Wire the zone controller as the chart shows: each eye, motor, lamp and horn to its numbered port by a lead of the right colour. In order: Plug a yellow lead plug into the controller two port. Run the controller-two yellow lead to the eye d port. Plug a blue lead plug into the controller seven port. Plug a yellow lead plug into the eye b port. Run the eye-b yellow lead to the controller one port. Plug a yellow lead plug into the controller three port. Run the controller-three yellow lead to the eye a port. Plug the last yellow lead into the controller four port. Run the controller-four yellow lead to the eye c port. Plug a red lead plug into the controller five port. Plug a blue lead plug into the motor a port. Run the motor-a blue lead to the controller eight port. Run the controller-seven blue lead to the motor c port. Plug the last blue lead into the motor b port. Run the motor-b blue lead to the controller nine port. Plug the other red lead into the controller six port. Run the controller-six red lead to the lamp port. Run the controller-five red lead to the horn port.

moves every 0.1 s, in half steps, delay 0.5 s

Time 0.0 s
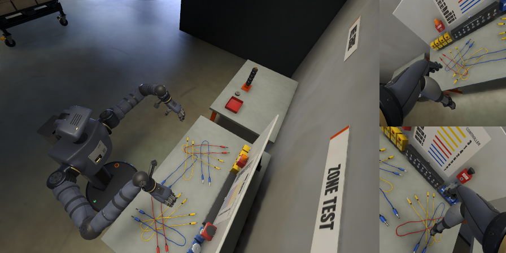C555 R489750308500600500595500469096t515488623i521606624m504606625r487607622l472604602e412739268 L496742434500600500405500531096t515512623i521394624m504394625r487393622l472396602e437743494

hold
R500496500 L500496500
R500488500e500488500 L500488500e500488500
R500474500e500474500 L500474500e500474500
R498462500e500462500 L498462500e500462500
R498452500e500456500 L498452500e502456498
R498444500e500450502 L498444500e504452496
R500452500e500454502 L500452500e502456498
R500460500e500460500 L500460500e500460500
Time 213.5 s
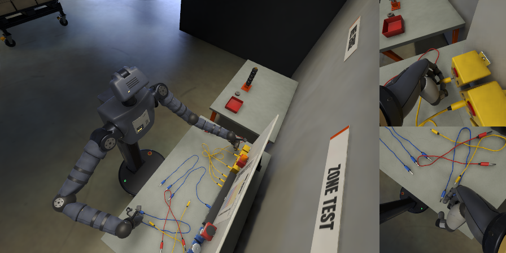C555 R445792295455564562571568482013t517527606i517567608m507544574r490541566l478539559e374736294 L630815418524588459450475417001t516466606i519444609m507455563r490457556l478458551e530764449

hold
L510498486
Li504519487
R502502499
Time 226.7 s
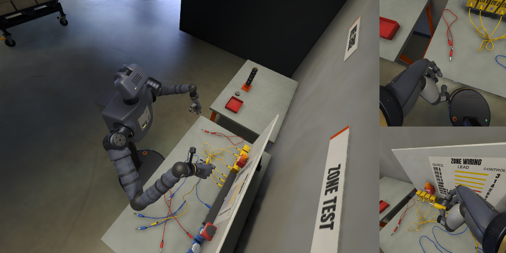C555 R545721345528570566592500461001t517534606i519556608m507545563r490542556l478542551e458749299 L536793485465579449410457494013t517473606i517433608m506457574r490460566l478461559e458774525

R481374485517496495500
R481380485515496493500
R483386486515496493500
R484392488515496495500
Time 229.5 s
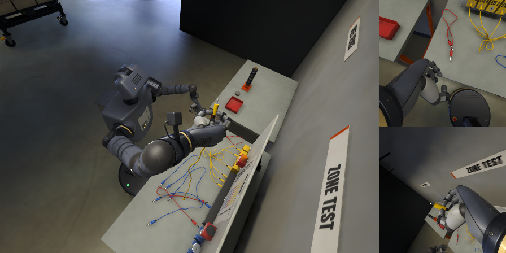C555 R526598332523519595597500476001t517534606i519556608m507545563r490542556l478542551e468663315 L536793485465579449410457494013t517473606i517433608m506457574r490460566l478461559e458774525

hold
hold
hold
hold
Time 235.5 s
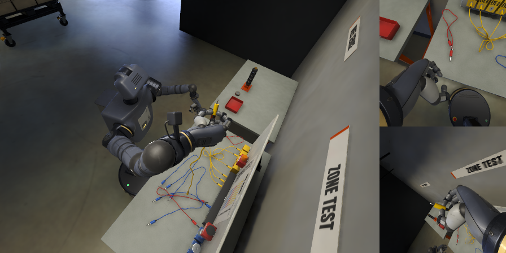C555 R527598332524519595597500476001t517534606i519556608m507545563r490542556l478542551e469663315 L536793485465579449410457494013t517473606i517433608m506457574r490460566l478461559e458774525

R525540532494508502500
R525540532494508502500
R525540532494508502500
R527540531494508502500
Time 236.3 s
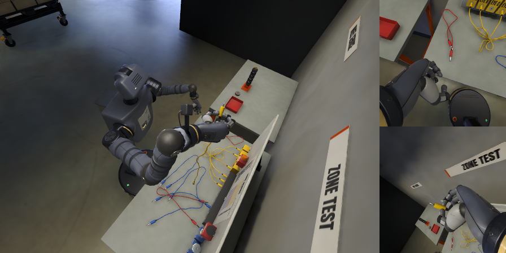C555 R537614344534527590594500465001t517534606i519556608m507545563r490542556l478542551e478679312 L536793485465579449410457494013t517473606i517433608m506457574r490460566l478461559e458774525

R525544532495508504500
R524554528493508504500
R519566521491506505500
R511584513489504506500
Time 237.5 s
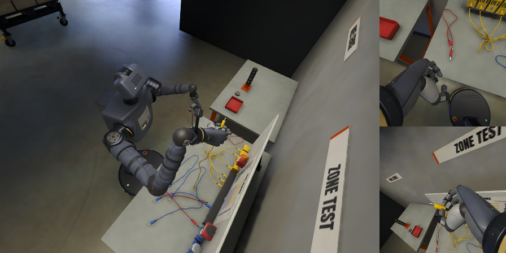C555 R549656359542545579588500453001t517534606i519556608m507545563r490542556l478542551e483705308 L536793485465579449410457494013t517473606i517433608m506457574r490460566l478461559e458774525

R517608562485486505500
R514608552487492506500
R513608534488500508500
R509608510488510510500
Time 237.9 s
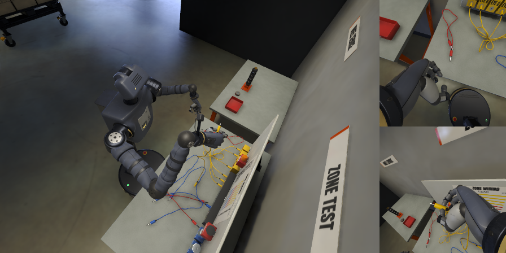C555 R552680370533555577592500461001t517534606i519556608m507545563r490542556l478542551e483719307 L536793485465579449410457494013t517473606i517433608m506457574r490460566l478461559e458774525

R507612487492520513500
R504614467492530515500
R503614455495536516500e464540486
R501612451497540518500e465538488
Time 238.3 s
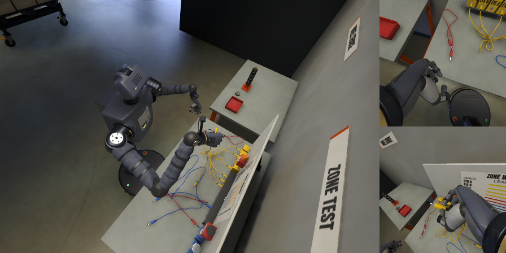C555 R555703382524564573595501468001t517534606i519556608m507545563r490542556l478542551e484730311 L536793485465579449410457494013t517473606i517433608m506457574r490460566l478461559e458774525

R502614453497540518500e469540495
R503612455497542518500e476542503
R503606457500544519500e482540510
R503600463503550518500e489538518
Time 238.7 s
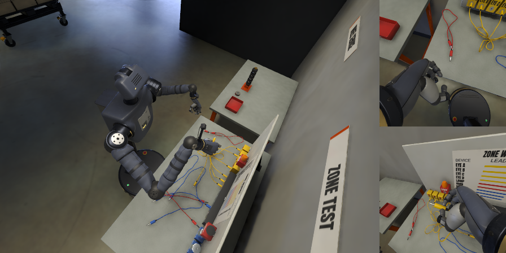C555 R557728378529571564588507453001t517534606i519556608m507545563r490542556l478542551e479741311 L536793485465579449410457494013t517473606i517433608m506457574r490460566l478461559e458774525

R502594468505554517500e493538525
R501588470509558514500e498538532
R500584475511560513500e501538537
R502584474510560512500
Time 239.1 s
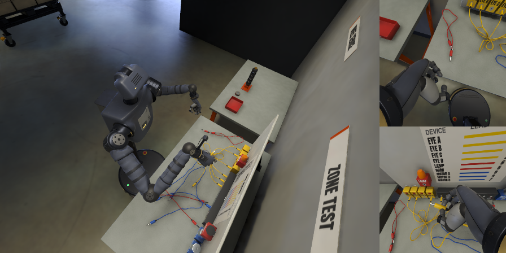C555 R558752368537576553568517429001t517534606i519556608m507545563r490542556l478542551e472749310 L536793485465579449410457494013t517473606i517433608m506457574r490460566l478461559e458774525

R502582474512560511500
R502584474514562510500
R502582474513562508500
R502582474514560506500e503526543
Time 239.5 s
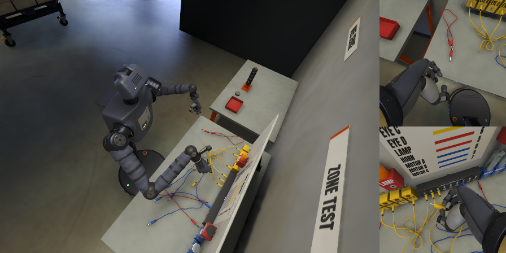C555 R558772360547578541532528409001t517534606i519556608m507545563r490542556l478542551e470758315 L536793485465579449410457494013t517473606i517433608m506457574r490460566l478461559e458773525

R507580475514558504500e504520539
R514574472513548500500
R523566472510536499500
R530554470506524500500t501512494i502488493r500501500
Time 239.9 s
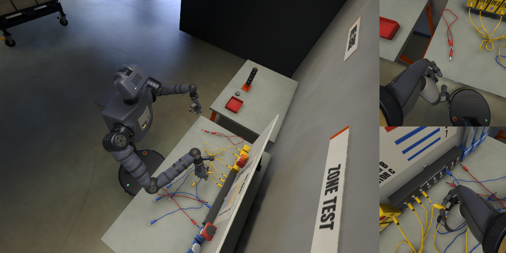C555 R559790354556579525487538408001t517534606i519556608m507545563r490542556l478542551e471766324 L536793485465579449410457494013t517473606i517433608m506457574r490460566l478461559e458774525

R535542472503512501500
R535528477500504500500
R528518483
R517506488
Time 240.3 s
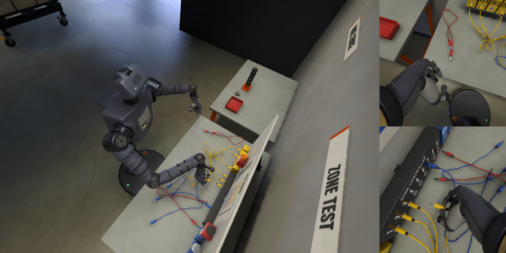C555 R562806348561578510454545424001t517534606i519556608m507545563r490542556l478542551e472771333 L536793485465579449410457494013t517473606i517433608m506457574r490460566l478461559e458774525

R508502493t503510495i497491495
Rt503507497i497494497r499500499
Rt503505497i498495497
Rt501505497
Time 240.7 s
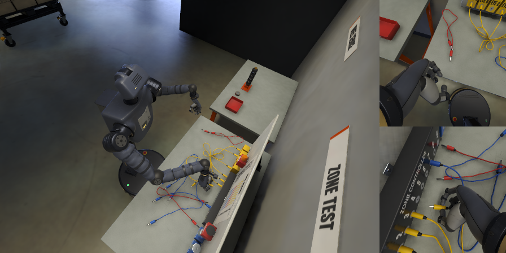C555 R569815342561579506447547429001t516534606i523555608m507545563r490543556l478542551e476769338 L536793485465579449410457494013t517473606i517433608m506457574r490460566l478461559e458774525

hold
Ri501493496
hold
Rt500506497
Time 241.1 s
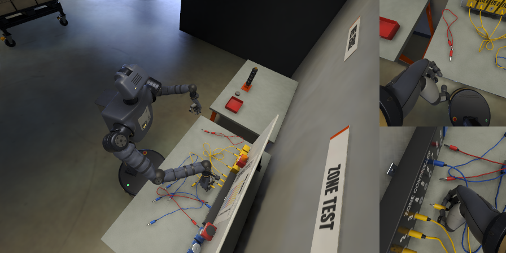C555 R571816341562579506447547429001t517534607i519556608m507545563r490543556l478542551e477768338 L536793485465579449410457494013t517473606i517433608m506457574r490460566l478461559e458774525

hold
Rt499506497i501492496
hold
Ri502492495
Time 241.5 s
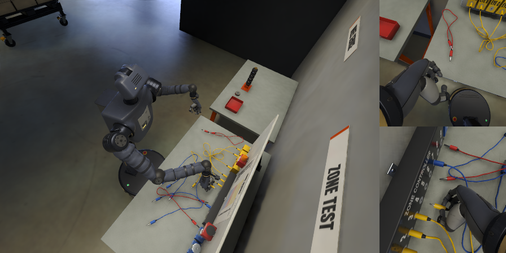C555 R571816341562579506448547429001t517534606i519556608m507545563r489543556l478542551e477768338 L536793485465579449410457494013t517473606i517433608m506457574r490460566l478461559e458774525

Rt500507497
hold
hold
R505498494503500503500
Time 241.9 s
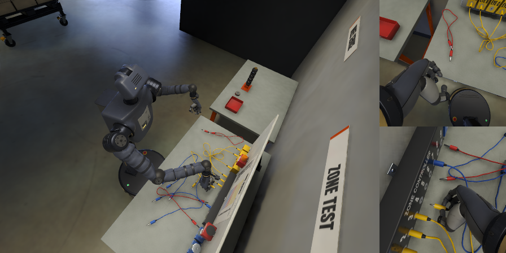C555 R571816341562579506448547429001t516534606i518556608m507545563r489543556l478542551e477768338 L536793485465579449410457494013t517473606i517433608m506457574r490460566l478461559e458774525

R510496491506502506500t501505498i500494497
R516494484510502512500
R519496481511500515500
R519496481508500512500
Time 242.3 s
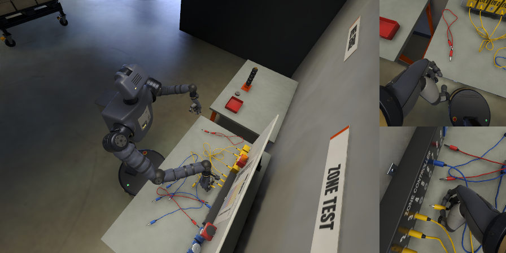C555 R571816341562579506448547429001t515534606i520556608m507545563r489543556l478542551e477768338 L536793485465579449410457494013t517473606i517433608m506457574r490460566l478461559e458774525

R517498486504500507500
R512498492
R506498494
Rt501506497i501493496
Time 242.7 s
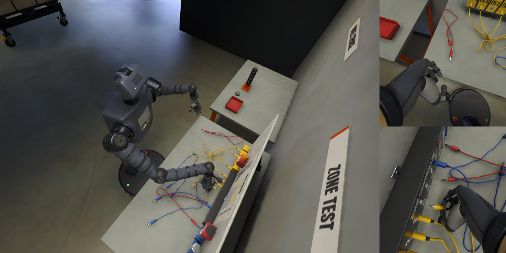C555 R573815338557582510444547432001t515534607i519556608m507545563r489543556l478542551e480765339 L536793485465579449410457494013t517473606i517433608m506457574r490460566l478461559e458774525

Rt501507497i501491495
Rt502508496
Rt502509495i502489493
Rt503511495i503487492
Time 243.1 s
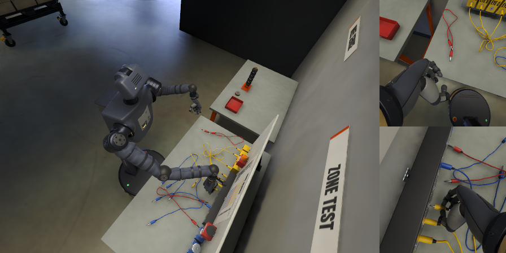C555 R576815336553584512442546433001t515534607i519556608m507545563r489543556l478542551e486759341 L536793485465579449410457494013t517473606i517433608m506457574r490460566l478461559e458774525

hold
R503500497t502511494
hold
hold
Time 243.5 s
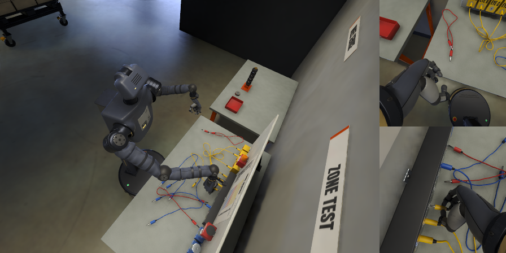C555 R576815336553584512442546433001t514534606i518556608m507545563r489543556l478542551e486759341 L536793485465579449410457494013t517473606i517433608m506457574r490460566l478461559e458774525

R500498500
R494498502
R489502506499504498500
R483502512497508497500t501507497i502490494
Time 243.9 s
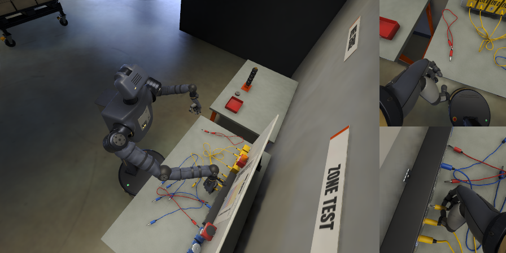C555 R576815336553584512442546433001t514534606i518556608m507545563r489543556l478542551e486759341 L536793485465579449410457494013t517473606i517433608m506457574r490460566l478461559e458774525

R479502515494510495500t502504498i501494496
R479504515494512494500e484518495
R485504511496510493500t502505498e486514496
R490502507497508497500
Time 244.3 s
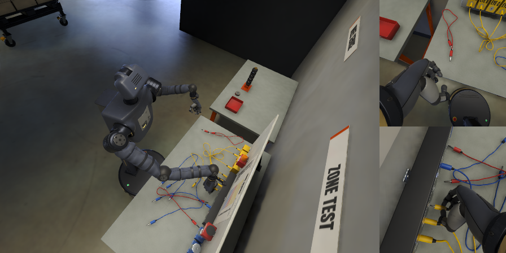C555 R575815336553584512442546433001t514534606i519556608m507545563r489543556l478542551e486760341 L536793485465579449410457494013t517473606i517433608m506457574r490460566l478461559e458774525

R495500506
hold
R498500501
hold
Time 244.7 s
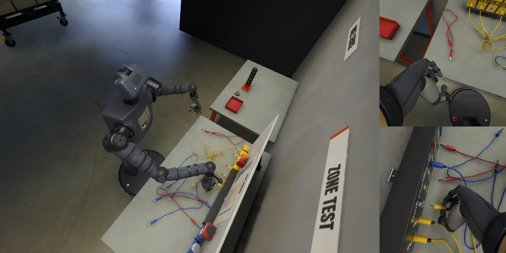C555 R571815339557582505439546436001t515534606i518556608m507545563r489543556l478542551e482764340 L536793485465579449410457494013t517473606i517433608m506457574r490460566l478461559e458774525

hold
hold
hold
hold
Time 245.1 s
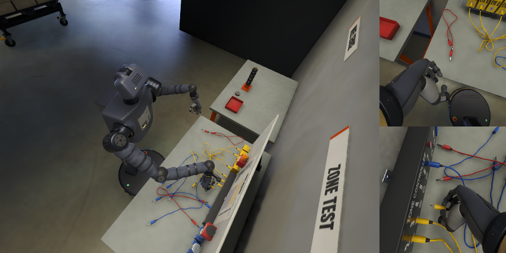C555 R571815340558582502437546437001t515534607i519556608m507545563r489543556l478542551e481765341 L536793485465579449410457494013t517473606i517433608m506457574r490460566l478461559e458774525

R505498496502498499500
R512498492503494501500
R519498486503490503500
R520496483504488505500
R520496483503492503500
R517496488501496502500
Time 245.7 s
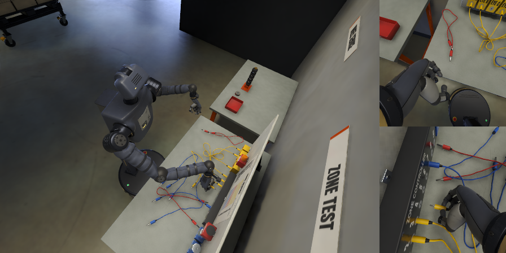C555 R570815340558582502437546437001t515534607i519556608m507545563r489543556l478542551e481765341 L536793485465579449410457494013t517473606i517433608m506457574r490460566l478461559e458774525

R512498492500498500500
R508498493
R506498494t502506497i502492496
Rt502507497i502490495
